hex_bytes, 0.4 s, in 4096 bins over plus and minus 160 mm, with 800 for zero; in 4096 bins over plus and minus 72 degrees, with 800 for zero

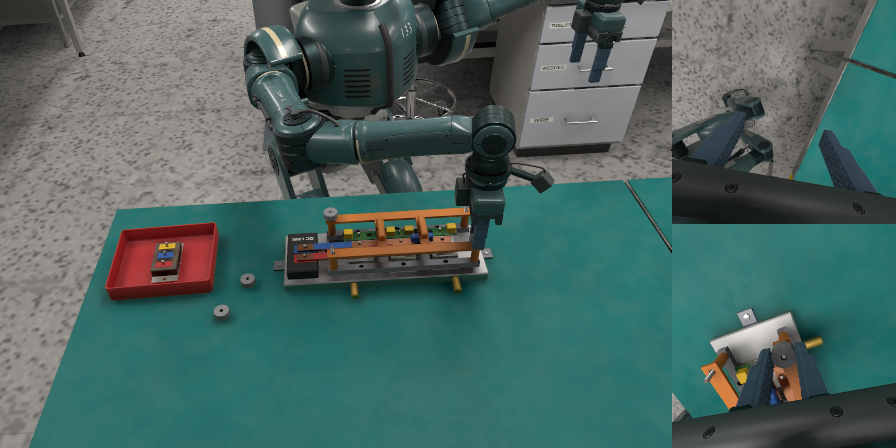R 212 687 723, 1 100 -1, -8 -1 -100, 24. L 484 573 1096, -3 100 -1, 11 -1 -99, 80. Base. Camera 780, -3 67 74, 100 4 0

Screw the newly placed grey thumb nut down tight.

8018018008057F4DBBD55800800800800800800459800800800
